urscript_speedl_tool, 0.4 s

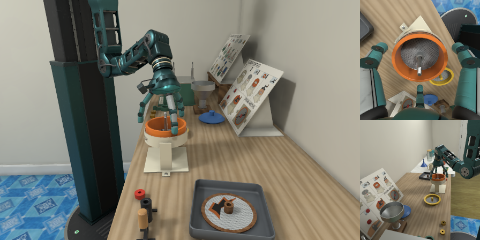R -47 267 688, 1 100 0, -37 0 93, 147, tips 0 -82 152, 71 41 152, -71 41 153. Base. Camera 412, 0 36 93, 100 0 0

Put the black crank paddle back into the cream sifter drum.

speedl(in_tool([0.029, -0.057, -0.122, 0.00, 0.00, 0.22]), a=5)
rq_move(30)
set_thumb([0.000, 0.027, 0.000])
set_index([-0.021, -0.013, 0.000])
set_middle([0.021, -0.013, 0.000])
set_base([0.000, 0.000, 0.000])
